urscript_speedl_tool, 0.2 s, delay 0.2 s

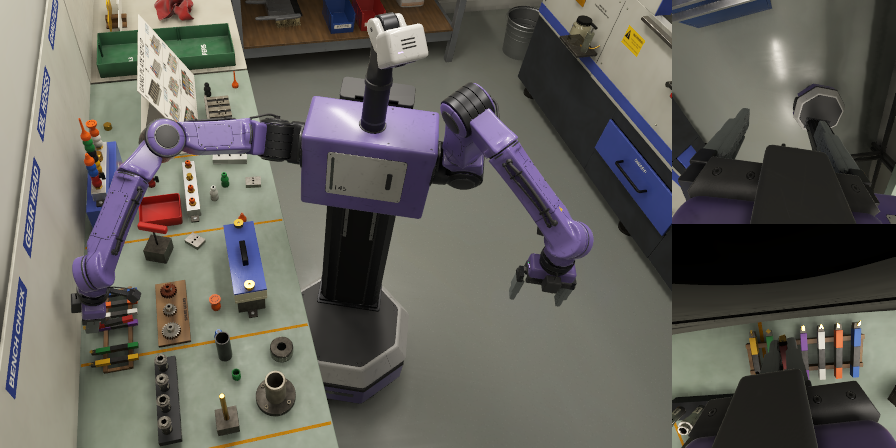R -513 1258 712, -25 97 -8, -31 0 95, 11. L 526 1106 736, 0 100 0, -99 0 14, 94. Base. Camera 1351, 4 76 64, 100 -6 0

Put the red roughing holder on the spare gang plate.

speedl(in_tool([-0.036, -0.095, -0.134, 0.51, 0.00, -1.88]), a=5) # right
rq_move(255) # right
speedl(in_tool([0.000, 0.000, 0.000, 0.00, 0.00, 0.00]), a=5) # left
rq_move(0) # left
set_base([0.000, 0.000, 0.00])
